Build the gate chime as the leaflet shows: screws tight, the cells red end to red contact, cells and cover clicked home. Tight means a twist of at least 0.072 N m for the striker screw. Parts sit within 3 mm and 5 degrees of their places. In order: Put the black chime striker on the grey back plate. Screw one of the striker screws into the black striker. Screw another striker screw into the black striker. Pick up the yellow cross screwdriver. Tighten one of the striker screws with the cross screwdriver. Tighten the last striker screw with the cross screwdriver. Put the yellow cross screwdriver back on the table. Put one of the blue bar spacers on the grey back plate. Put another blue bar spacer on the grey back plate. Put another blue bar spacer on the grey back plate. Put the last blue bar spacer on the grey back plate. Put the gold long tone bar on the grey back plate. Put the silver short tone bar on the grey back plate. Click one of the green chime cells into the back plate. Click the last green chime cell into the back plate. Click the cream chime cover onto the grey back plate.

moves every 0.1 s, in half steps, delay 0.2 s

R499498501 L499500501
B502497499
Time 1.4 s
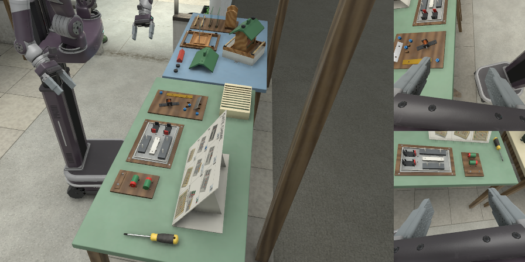C541 R376691528568565465483468407094e346588568 L435699670495567426407524528094e413597708

B506490495
R501500499 L501498499 B511480491
B517470486
B522460482
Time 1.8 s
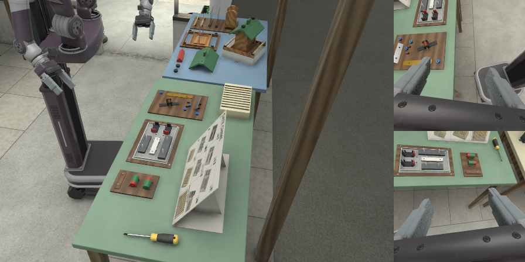C541 R376691526567565464483467407094e347588566 L436699668495566425407525528094e414597706

B526452479
B528447477
B530443475
B531441473
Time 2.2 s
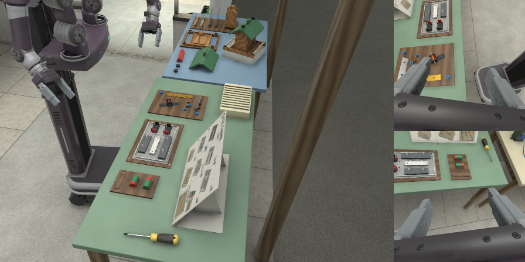C541 R380691506565565461478468408094e352588550 L448699644491567426409524533094e426597686

B532441473
B531443474
B529447476
B526452479
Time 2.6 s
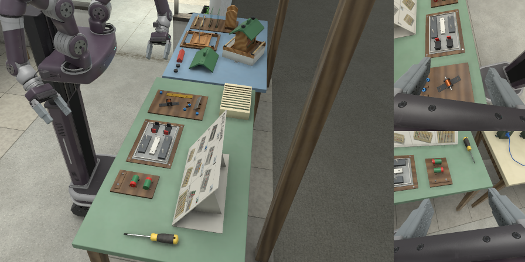C541 R383691479562565456470468410094e358588526 L462699611485567427412524541094e443597656

B522460482
B517468485
B512478490
B507488495
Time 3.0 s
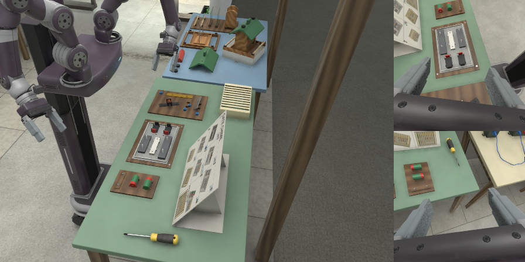C541 R384692457559565453465468412094e362588505 L470700584480567428414524546094e455597629

hold
hold
hold
hold
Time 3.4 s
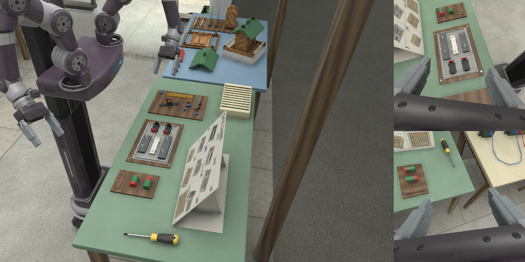C541 R384691453558565452464468413094e363588499 L472699579479567429415524547094e458597621

hold
hold
hold
hold
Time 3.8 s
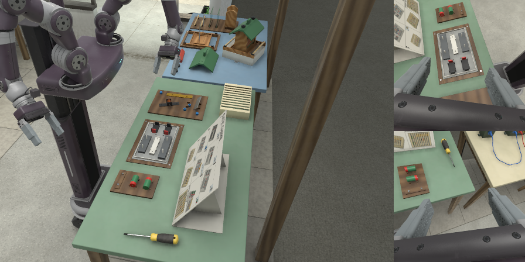C541 R384691453558565452464468413094e363588499 L472699579479567429415524547094e458597621

hold
L496502504500500500462
L493504507501502499500
L484514518505510491500
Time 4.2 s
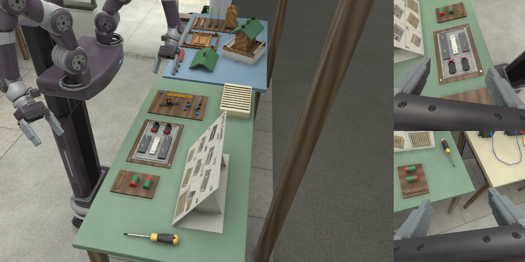C541 R384691453558565452464468413094e363588499 L472699579479567428415524547093e458597621

L473522530509524481500
L468528536515546468500
L469530537522566458500
L473530535522578458500
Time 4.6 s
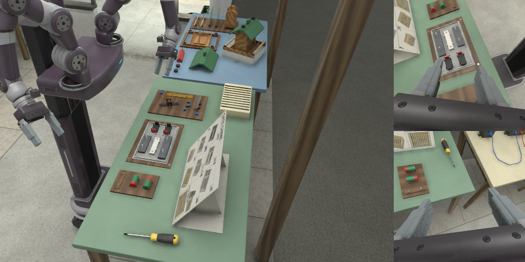C541 R384691453558565452464468413094e363588499 L468703584478572434424530558056e458597622

L478528534521582459500
L482526532518586462500
L486526530515590465500
L487528529513594468500
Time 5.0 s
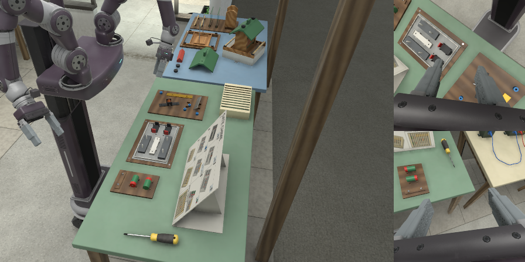C541 R384691453558565452464468413094e363588499 L462710591473588461479534592056e455595617

L490528529513594471500
L494528527510596474500
L497530524510596477500
L502530521509594478500
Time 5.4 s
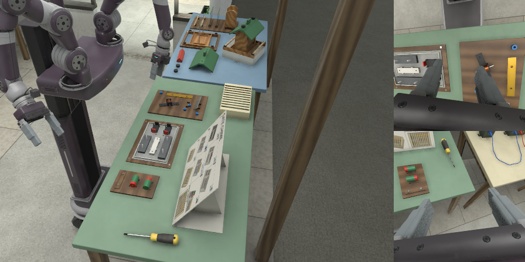C541 R384691453558565452464468413094e363588499 L460716597477597488549522584056e453594610

L505528518509588481500
L504524514508574485500
L503520511505562488500
L505518510507558490500
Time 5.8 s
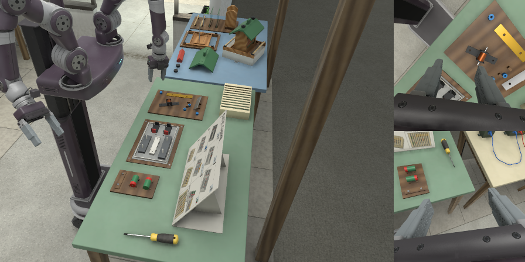C541 R384691453558565452464468413094e363588499 L460722601490599506593508535056e453597603

L508518510507558490500
L509518511507560490500
L509520511507566490500
L510524509509572490500
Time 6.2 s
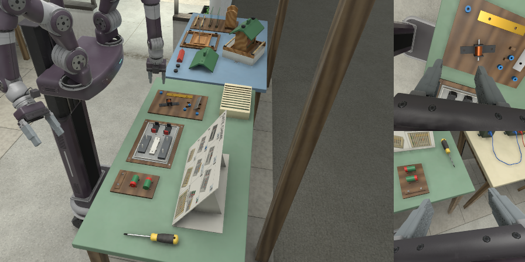C541 R384691453558565452464468413094e363588499 L462727602501599512600500493056e450601600

L512528508511578488500
L515530508513584485500
Re499500499 L516532509516586485500e450546519
Re497500497 L517534508516584485500e470546516
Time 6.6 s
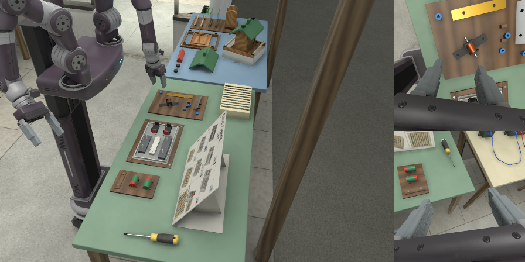C541 R384691453558565452464468413094e363588499 L464732603517597514581494442056e440608603

Re497500497 L519538506515576487500e486546512
Re497500497 L520540508514560488500e510544504
Re497500497 L519542506511542491500e528542496
Re497500497 L517538505505524494500e534538493
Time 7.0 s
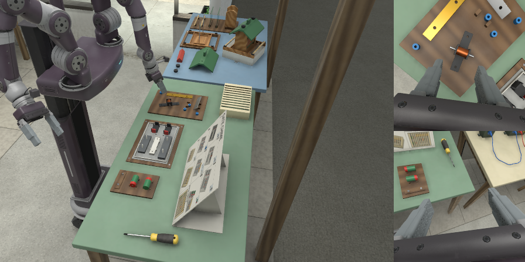C541 R383691453558565452464468413094e363588498 L469740604535593511535497406056e433618606

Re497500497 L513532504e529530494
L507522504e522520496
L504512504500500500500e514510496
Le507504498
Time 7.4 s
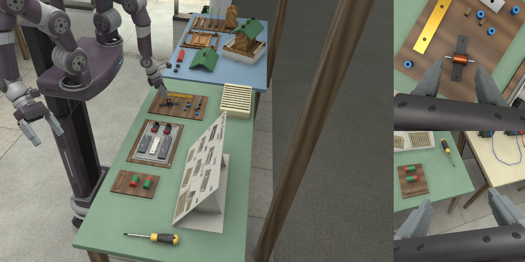C541 R384691453558565452464468413094e362588498 L472747605540591508520500402056e439626604

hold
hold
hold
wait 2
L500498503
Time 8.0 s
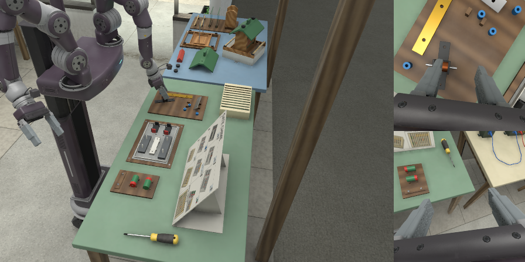C541 R383691453559565452464468413094e362588498 L472748605540591508520500402056e441627604

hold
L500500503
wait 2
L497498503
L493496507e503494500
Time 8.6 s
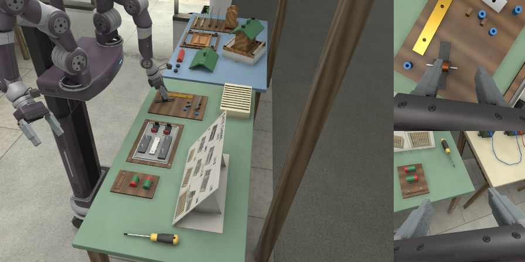C541 R383691453559565452464468413094e362588498 L472748605540591508520500402056e441627604

L485490513500498500500e506488503
Re497498494 L477486522500496500500e505482507
Re501500501 L470488530499494501500e505486513
Re511504515 L470492533e508492515
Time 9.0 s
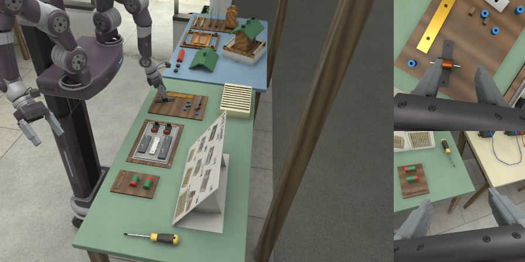C541 R384691453559565452464468413094e362588497 L470747607540591509521500402056e441626604

L484504523500496500500e516504509
Re503502506 L499518513500498500500e519518503
L507516504e520518499
L506508503e517510496
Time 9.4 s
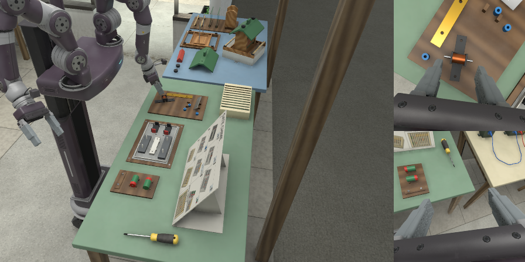C541 R383691453559565452464468413094e363588499 L465746613539591509524499403056e443624607

Le510504498
hold
L499500501
hold
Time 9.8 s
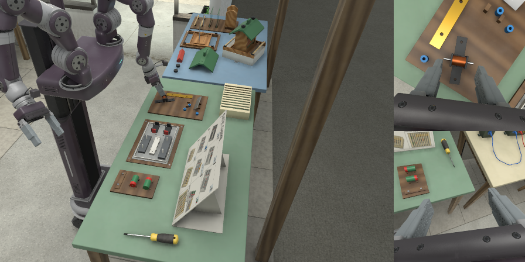C541 R384691453558565452464468413094e363588498 L467748613539592509524500403056e447626607

L501502501
L504506501
L506510503
L509518502
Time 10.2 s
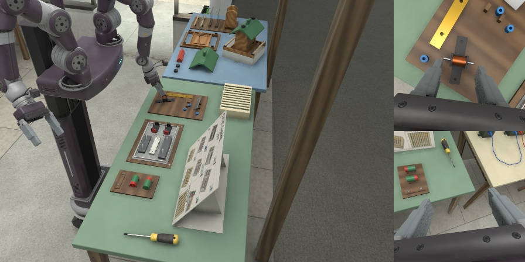C541 R383691453559565452464468413094e363588498 L466749613539592509524499403056e447627607

L510526504
L513530504e525534499
L513530504
L510526504
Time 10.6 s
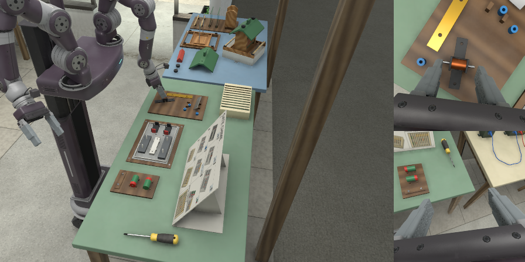C541 R383691453559565452464468413094e363588498 L468753613539592509524500403056e448631607

L509518502
L506510503
L503506503
hold
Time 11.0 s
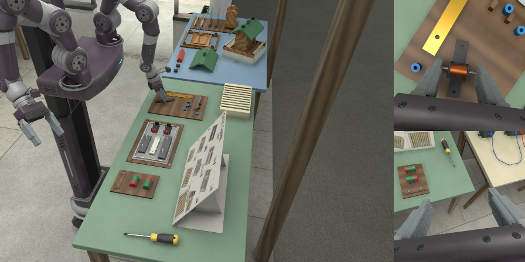C541 R384691453558565452464468413094e363588498 L471758614539592509524500403056e452636607

hold
hold
L500498500501500499472
hold
L499500501
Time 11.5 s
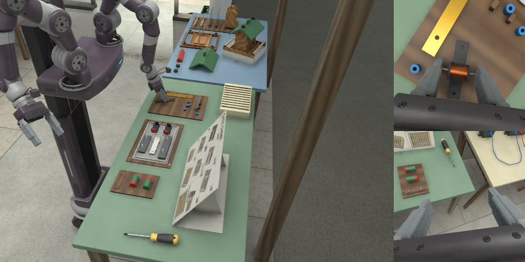C541 R384691453558565452464468413094e363588498 L471759614539591509524500403056e453637607

hold
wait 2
L500500503499500501504
hold
L501500501500500500500
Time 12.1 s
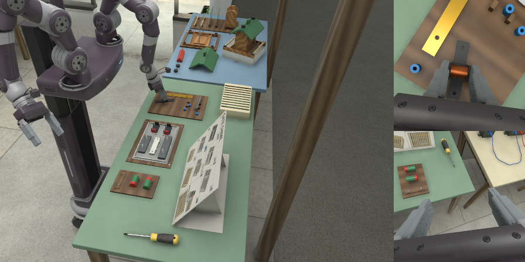C541 R384691453558565452464468413094e363588498 L471759614540591510524500403035e452637607

hold
hold
hold
hold
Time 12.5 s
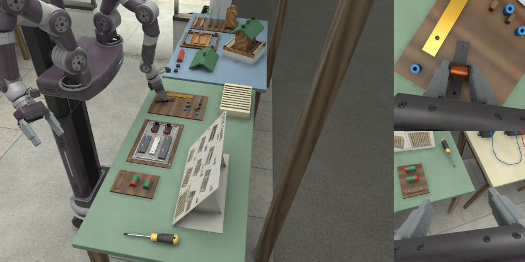C541 R384691453559565452464468413094e363588498 L471759614540591510524500403035e452637607

L499498501
L499492501
L501478501
L501464496500502500500
L499450475501516501500
L499444448503532503500
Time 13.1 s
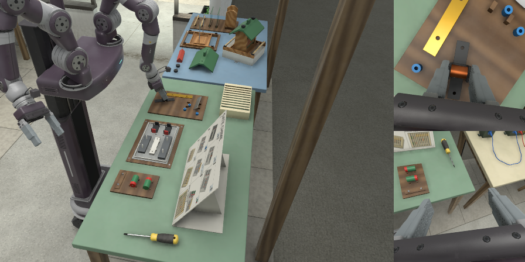C541 R384691453558565452464468413094e363588498 L471757614540591510524500403035e452635607

L497456417507554507500
L496472394511572512500
L494484381512582514500
L493490380509584514500
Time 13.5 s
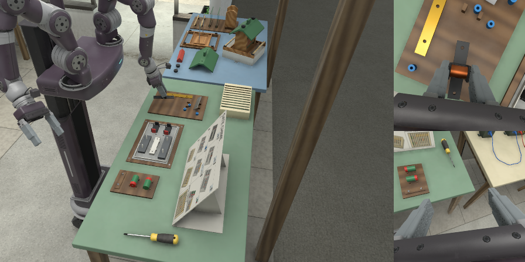C541 R383691453558565452464468413094e363588498 L470746603539592504502504400035e447624601

L493494380506584514500
Re499500499 L493496386502580513500e467506483
L494498403499568510500
L494498417496558507500
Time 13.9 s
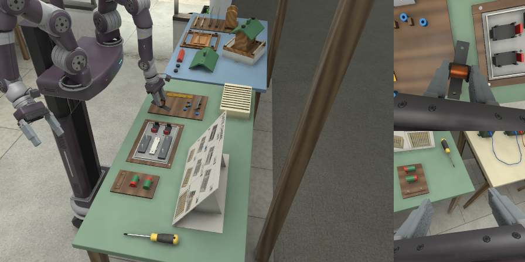C541 R384691453558565452464468413094e363588498 L468744578529595492445509417035e444620589

L493498413493558507500
Re497500497 L491496400489564506500e467550510
L489498387485572505500
Re497500497 L491502381480574504500e515544468
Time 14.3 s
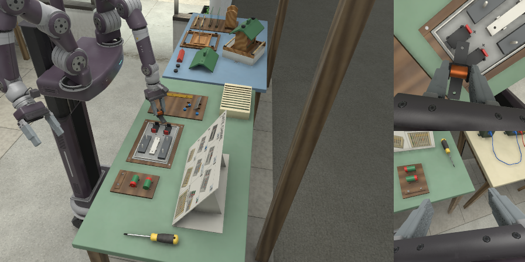C541 R383691453558565452464468413094e363588498 L467744558516597480413505450035e434628592

Re497500497 L492506387479566502500e525540458
Re497500497 L495512398480552501500e526540453
Re497500497 L496522421484536499500e522544458
Re497500497 L496530445490522499500e514546467
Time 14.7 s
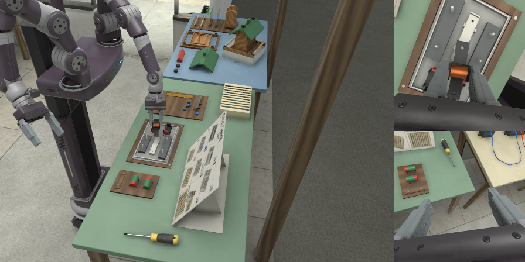C541 R384691453559565452464468413094e362588498 L465745534500594466400499499035e436636585

L497532470496512499500
L499530489
L500520500
L500510503
